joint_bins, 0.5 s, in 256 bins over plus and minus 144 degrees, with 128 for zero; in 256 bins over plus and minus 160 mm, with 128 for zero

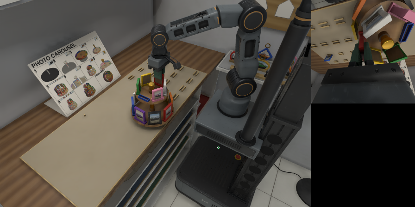R joints -34 3 105 0 71 -146, 378 218 216, 0 0 -100, 0 100 0, 9. Torso joints 443. Base. Camera -45 863 770, 41 -60 -69, -83 -56 -1

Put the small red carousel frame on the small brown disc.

128 128 129 128 127 128 0 128 128 128 128
